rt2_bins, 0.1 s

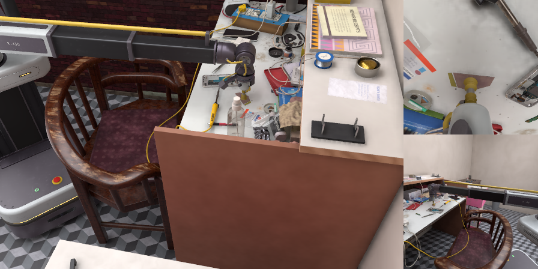R 706 756 -3, 1 0 -100, -98 -20 -1, 0. Camera 1586 43 950, -61 36 -71, 54 84 -4

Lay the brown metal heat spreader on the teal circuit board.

0 128 128 136 128 128 135 255
